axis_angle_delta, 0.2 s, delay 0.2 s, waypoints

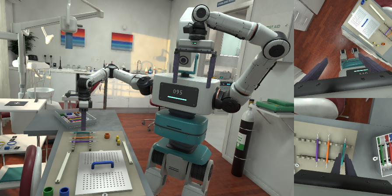R 299 -486 51, 0 0 -100, -70 -71 0, 14. L 287 103 400, 0 0 -100, 0 -100 0, 128. Base. Camera 1075 347 497, -85 -48 -21, -50 86 9

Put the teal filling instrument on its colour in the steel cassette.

right position: -0.1 0.1 -2.1
left position: -0.1 0.1 0.0
base: 0.0 0.0 0.1
